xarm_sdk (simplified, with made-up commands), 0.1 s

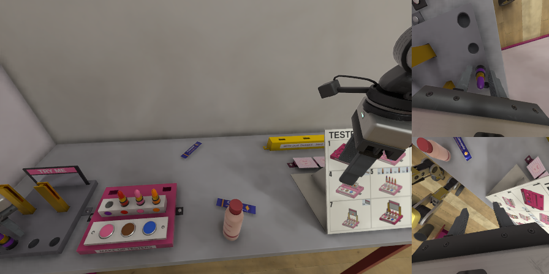R 320 -310 252, 0 0 -100, 79 -62 0, 56. L 361 452 45, 0 0 -100, -84 54 0, 37. Base. Camera 126 -10 495, 79 -9 -60, -12 -99 0
right.set_servo_cartesian([320.3, -310.0, 252.2, 180.0, 0.0, 51.9])
right.set_gripper_position(430)
left.set_servo_cartesian([360.6, 452.2, 45.2, 180.0, 0.2, -122.7])
left.set_gripper_position(286)
base.move(0.0, 0.0, 0.0)

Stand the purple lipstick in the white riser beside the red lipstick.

right.set_servo_cartesian([320.2, -310.1, 252.4, 179.9, 0.0, 51.8])
left.set_gripper_position(132)
